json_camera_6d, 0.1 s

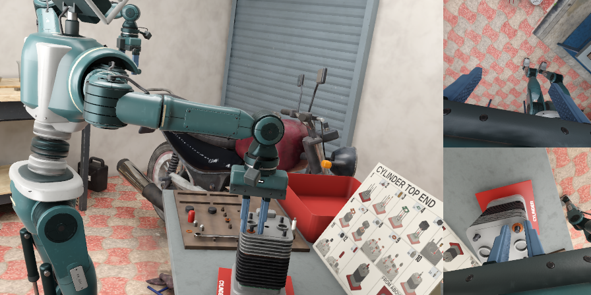R 63 161 969, -11 96 26, -99 -12 1, 23. L -358 -299 1806, -11 96 26, 56 28 -78, 110. Base. Camera 592, 12 -96 -26
{"right": {"position": [0.063, 0.161, 0.969], "rotation": [-0.038, 0.256, -0.966, -0.993, -0.116, 0.008], "gripper": 0.023}, "left": {"position": [-0.358, -0.299, 1.806], "rotation": [0.819, -0.056, 0.571, 0.562, 0.277, -0.779], "gripper": 0.110}, "base": [0.000, 0.000, 0.000]}

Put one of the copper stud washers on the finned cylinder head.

{"right": {"position": [0.062, 0.157, 0.969], "rotation": [-0.038, 0.257, -0.966, -0.993, -0.118, 0.008], "gripper": 0.032}, "left": {"position": [-0.358, -0.300, 1.806], "rotation": [0.819, -0.056, 0.571, 0.562, 0.277, -0.779], "gripper": 0.110}, "base": [0.000, 0.000, 0.000]}
